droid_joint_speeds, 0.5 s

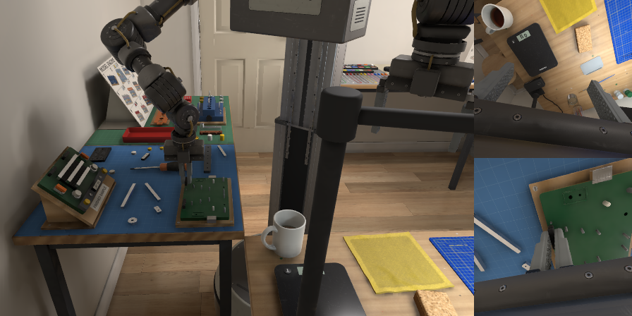R joints 56 22 -102 95 -67 -34 121, 376 -150 54, 0 -1 -100, -63 77 0, 7. L joints -42 132 17 127 -46 6 152, 399 413 362, 0 0 -100, 0 100 0, 110. Torso joints 926. Camera 998 479 590, -72 -51 -47, -59 81 2

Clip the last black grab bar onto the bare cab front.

[-0.02, -0.01, 0.00, -0.04, 0.03, 0.00, -0.04, 1.00, 0.00, 0.00, 0.00, 0.00, 0.00, 0.00, -0.01, 0.00, 0.000]
